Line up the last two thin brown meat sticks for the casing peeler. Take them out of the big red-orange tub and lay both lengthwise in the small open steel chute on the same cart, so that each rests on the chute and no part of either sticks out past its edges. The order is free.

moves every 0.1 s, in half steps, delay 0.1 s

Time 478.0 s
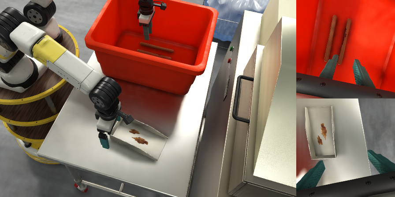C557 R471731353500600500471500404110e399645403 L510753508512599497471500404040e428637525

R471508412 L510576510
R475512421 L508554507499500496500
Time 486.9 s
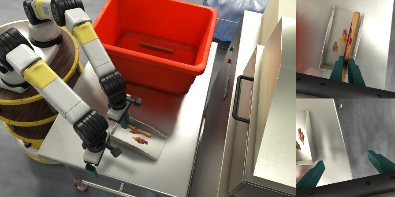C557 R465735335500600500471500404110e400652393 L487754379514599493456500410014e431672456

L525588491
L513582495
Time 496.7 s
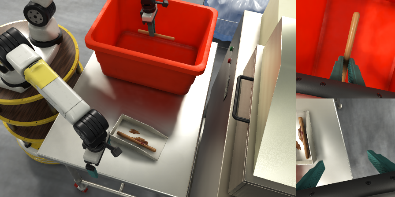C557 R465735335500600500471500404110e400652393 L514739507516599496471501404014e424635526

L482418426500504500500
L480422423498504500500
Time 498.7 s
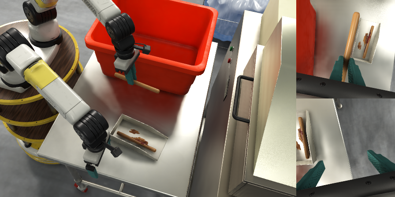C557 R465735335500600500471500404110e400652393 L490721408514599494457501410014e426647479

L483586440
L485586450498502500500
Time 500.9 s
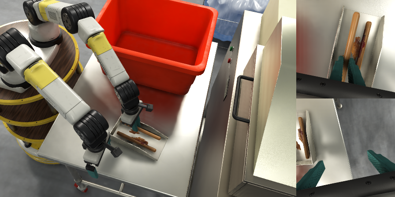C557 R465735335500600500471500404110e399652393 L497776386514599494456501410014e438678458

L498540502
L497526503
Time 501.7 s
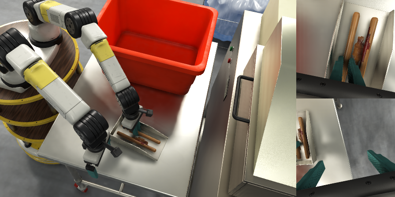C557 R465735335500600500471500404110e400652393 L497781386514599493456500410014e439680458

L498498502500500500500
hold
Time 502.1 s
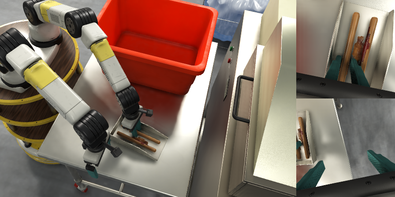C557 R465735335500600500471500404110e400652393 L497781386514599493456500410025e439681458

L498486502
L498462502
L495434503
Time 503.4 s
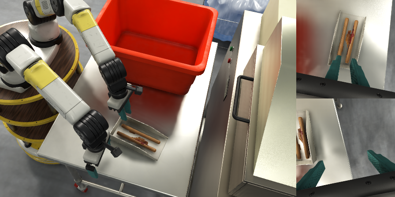C557 R465735335500600500471500404110e400652393 L485740386514599493456500410025e428659464

hold
L498498502
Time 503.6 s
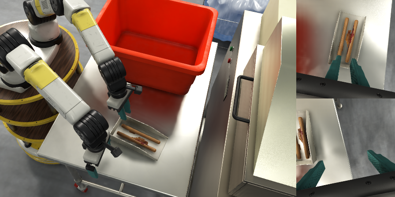C557 R465735335500600500471500404110e400652393 L485740386514599493456500410025e428660464

hold
hold
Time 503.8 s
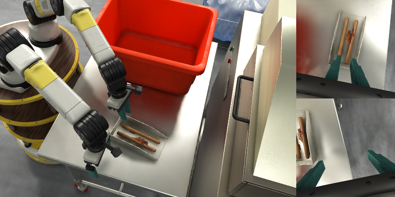C557 R465735335500600500471500404110e400652393 L485740386514599493456500410025e428660464

hold
hold
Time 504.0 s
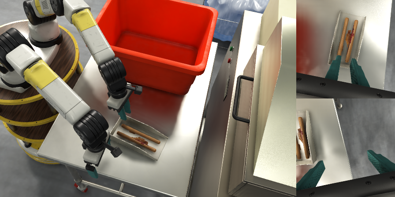C557 R465735335500600500471500404110e400652393 L485740386514599493456500410025e428660464

hold
hold
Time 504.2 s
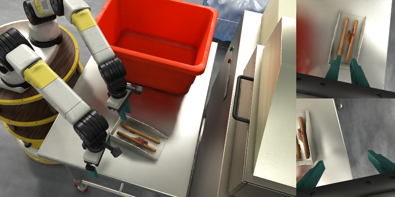C557 R465735335500600500471500404110e400652393 L485740386514599493456500410025e428660464

done
